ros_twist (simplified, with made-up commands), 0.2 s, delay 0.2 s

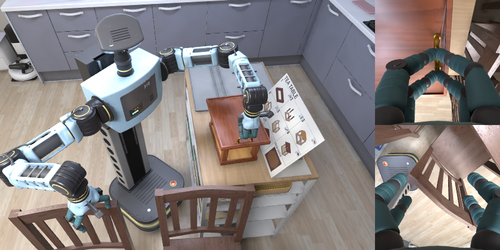R 330 -445 262, 0 0 -100, 0 -100 0, 79, tips 19 -48 131, 19 48 131, -19 48 131, -19 -48 131. L 539 173 214, 1 0 -100, 72 -69 1, 0, tips 18 3 130, 19 -6 130, -19 -5 130, -19 4 130. Base. Camera 781 -525 1076, -41 52 -75, 79 62 0

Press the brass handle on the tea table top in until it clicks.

right_twist: {linear: {x: 0.000, y: 0.000, z: 0.000}, angular: {x: 0.00, y: 0.00, z: 0.00}}
right_gripper: {position: 0.080}
right_thumb: {thumb_x: 0.000, thumb_y: 0.000, thumb_z: 0.000}
right_index: {index_x: 0.000, index_y: 0.000, index_z: 0.000}
right_middle: {middle_x: 0.000, middle_y: 0.000, middle_z: 0.000}
right_ring: {ring_x: 0.000, ring_y: 0.000, ring_z: 0.000}
left_twist: {linear: {x: 0.000, y: -0.002, z: 0.021}, angular: {x: 0.00, y: 0.00, z: 0.00}}
left_gripper: {position: 0.000}
left_thumb: {thumb_x: 0.000, thumb_y: 0.020, thumb_z: 0.017}
left_index: {index_x: 0.000, index_y: -0.030, index_z: 0.024}
left_middle: {middle_x: 0.000, middle_y: -0.031, middle_z: 0.025}
left_ring: {ring_x: 0.000, ring_y: 0.032, ring_z: 0.025}
cmd_vel: {linear: {x: 0.000, y: 0.000}, angular: {z: 0.00}}
